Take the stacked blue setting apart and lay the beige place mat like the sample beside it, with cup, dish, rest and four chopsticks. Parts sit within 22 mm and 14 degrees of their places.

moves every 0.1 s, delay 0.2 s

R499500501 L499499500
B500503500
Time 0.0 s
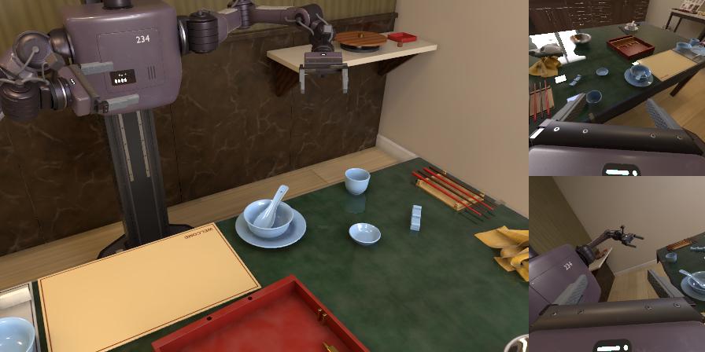C530 R419578492574507567560539430110e315615483 L542606551495550413400504508110e479573655

L499499501 B502512500
R499499501 B503525500
B505536500
B506545501
B506552501
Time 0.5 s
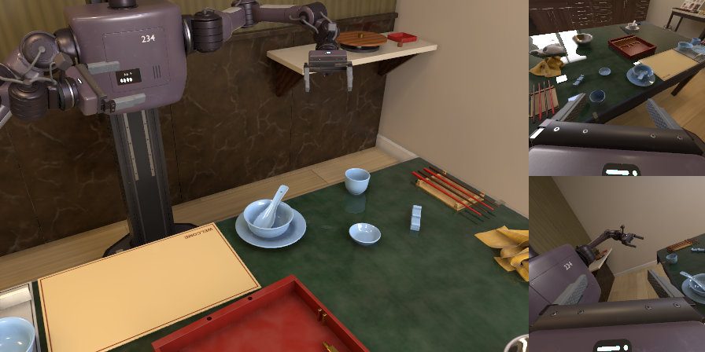C530 R425578494574506567560539430110e320615484 L547605553495550414400504508110e484573657

B507556500
B507557500
B507555501
B506551501
B506544500
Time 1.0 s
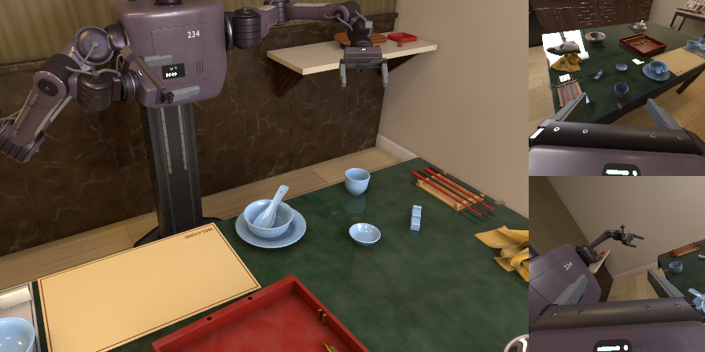C530 R454578506574507567560539430110e347615495 L577606565495550413400503508110e511573667

B504536500
B503525500
B501513500
hold
hold
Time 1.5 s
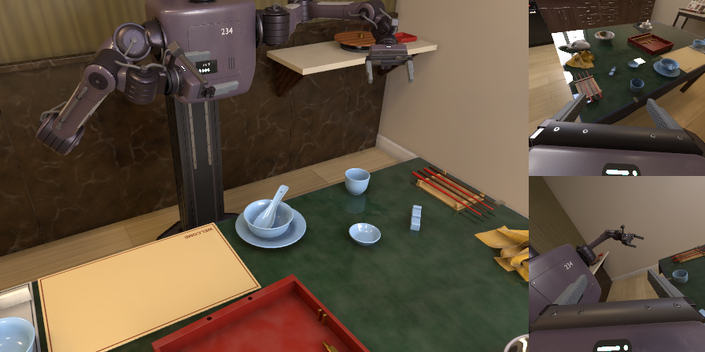C530 R474577514574507567560539430110e368615503 L596606572495550413400503508110e532573676

hold
hold
hold
L500500501
hold
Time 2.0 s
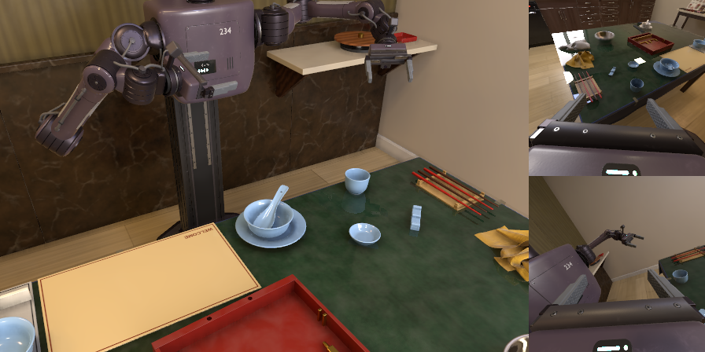C530 R473578513574507567560539430110e369615503 L595606572495550413400503508110e533573676

hold
R499502500501501502460
R502504499502501505460
R505508498504502510460
R507511497505504514500e497489493
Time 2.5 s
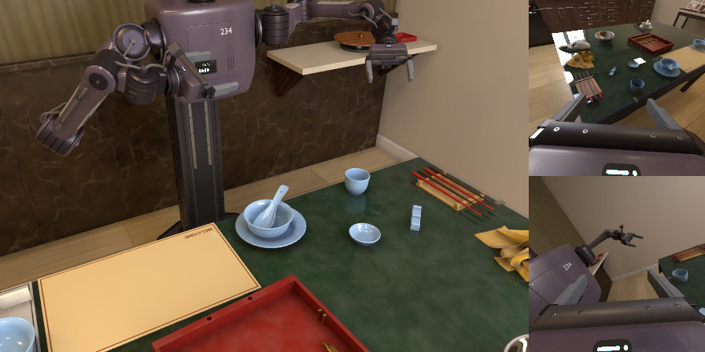C530 R473578513574508567559541430110e369615503 L595606572495550413400503508110e533573676

R507513496506505516460e494484492
R507513496507505516460e499486491
R508513496507505516466
R508513496506506517500e504488489
R508513495506506517500e501485490
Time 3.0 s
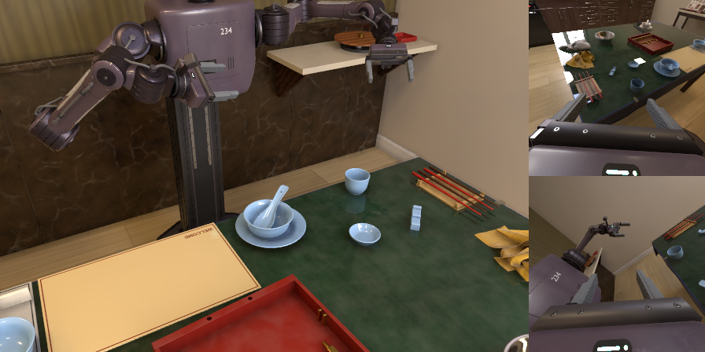C530 R478585511575521563539563433070e368610500 L595606572495550413400503508110e533573676

R508514495506507516500e503488491
R508514496506508515500e502488492
R508513496506508515500e504488491
R507513495506509515500e506490491
R508514495506510515500e505489492
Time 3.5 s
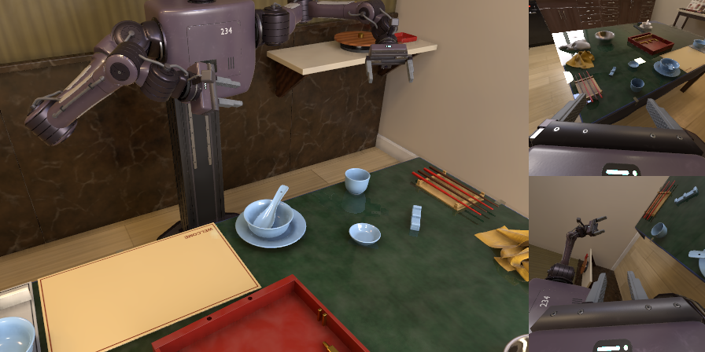C530 R483593508573537557508578439038e370603494 L595606572495550413400503508110e533573676

R508514495505511515500e507491492
R507513495505511514500e508490492
R508513495505512513500e508490492
R508513495504512513500e509492492
R508513495504513513500e509490492
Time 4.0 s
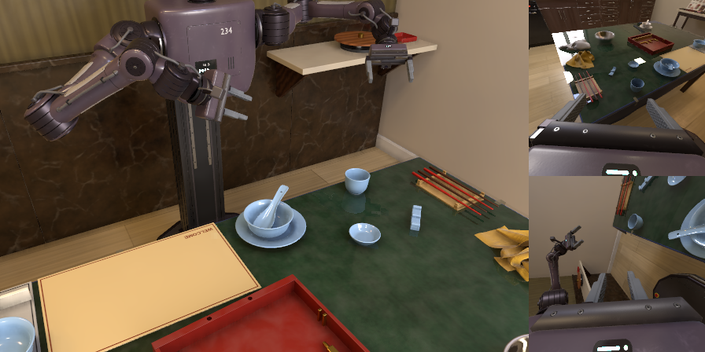C530 R488601505571552548474582450038e373597490 L595606572495550413400503508110e533573676

R508513495504514512500e509490493
R507513494503514511500e510492493
R507514494502515511500e509490493
R507513494502516511500e512488492
R507512494501516510500e510488493
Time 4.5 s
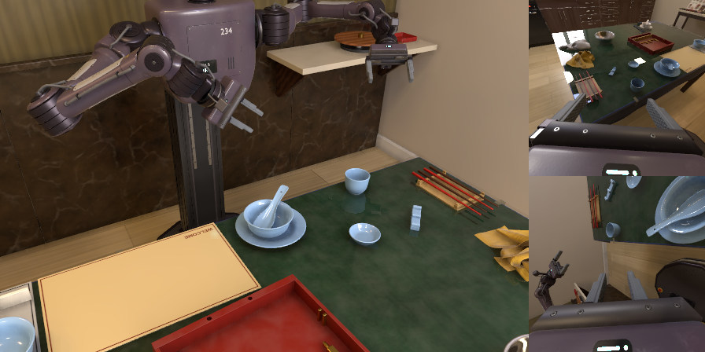C530 R494609502568565534444576467038e378592486 L595606572495550413400503507110e533573676

R507513494500516509500e511488493
R507512494499516508500e515484492
R507512494499517508500e517487492
R507511494499517508500e520489493
R506511494498517508500e523482493
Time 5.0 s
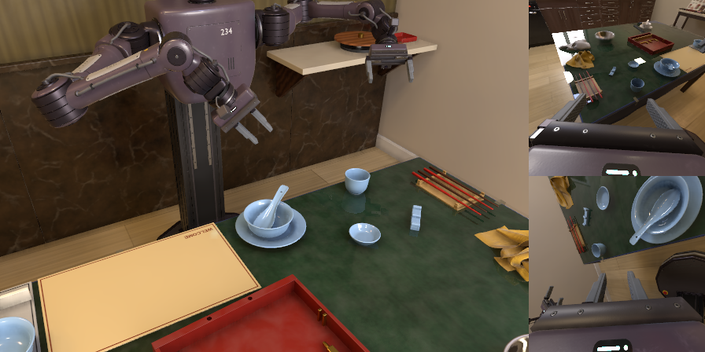C530 R498616498562577514424564488038e385585481 L595606572495550413400504507110e533573676

R505511494498517508500e523475493
R505512494498517508500e526473494
R505510494498517508500e530471496
R504510494498517509500e531469498
R504510495498516509500e534469501
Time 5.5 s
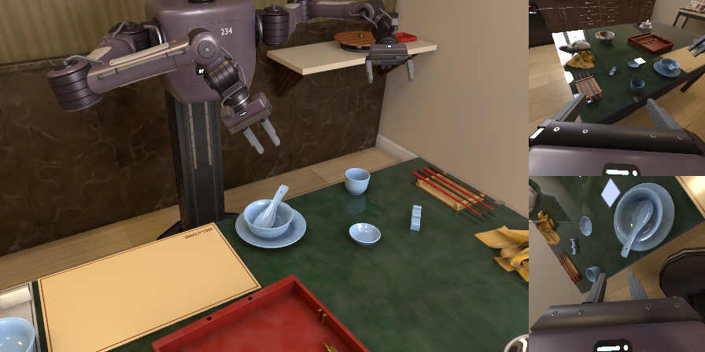C530 R502623495550586493415551513038e397574478 L595606572495550413400503507110e533573676

R504510495498516509500e538469505
R503510495498517509500e538469508
R502512496498516509500e538475510
R503515496498515508500e536481511
R504524494499511506500e531488511
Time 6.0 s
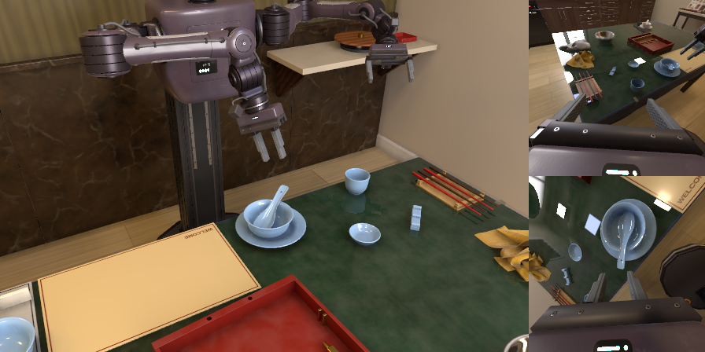C530 R505629492530593477416537539038e416557479 L596606572495550413400503507110e533573676

R504531493499507504500e525494509
R502527494499504502500e517501505
R501519497e508506501
R500510499
hold
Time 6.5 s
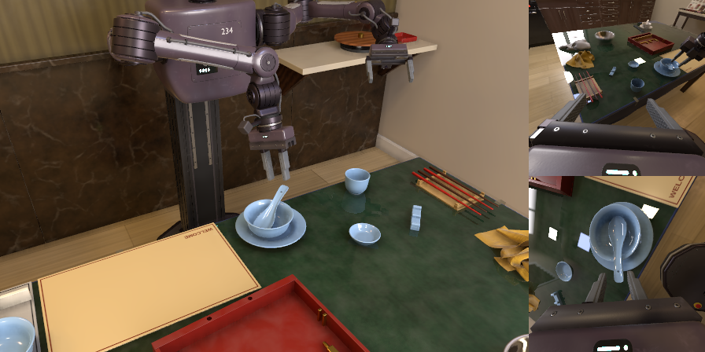C530 R507643488517594471420530551038e431552484 L596606572495550413400503507110e533573676

hold
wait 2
R498499501
R497499501
hold
hold
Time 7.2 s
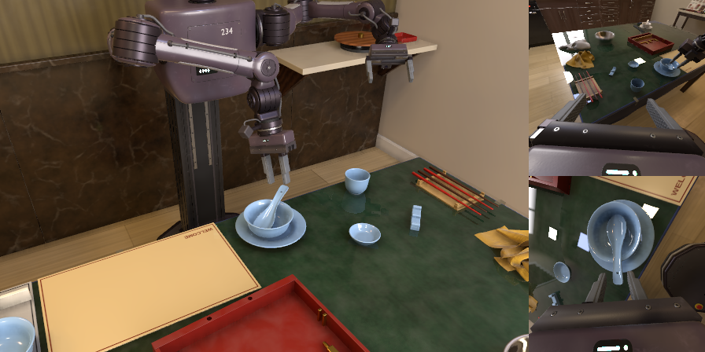C530 R508644488517594471420530551038e431553484 L596606572495550413400503508110e533573676

hold
R500503500
R501508499
R502513497501499500500
R502515496
R502513496
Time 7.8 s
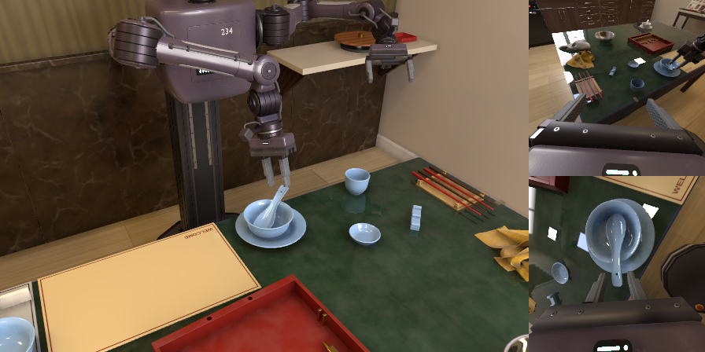C530 R508647488517594471419530551038e432554484 L595606572495550413400503508110e533573676

R501509498
R500504499
hold
hold
R499499500500500499473
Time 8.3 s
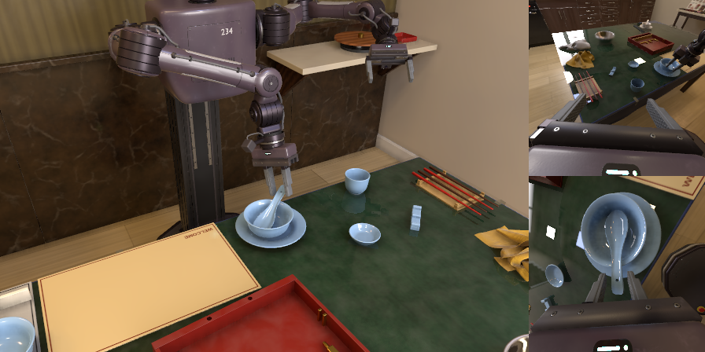C530 R509652486517594472419530551038e433558483 L596606572495550413400503508110e533573676

hold
hold
hold
hold
hold
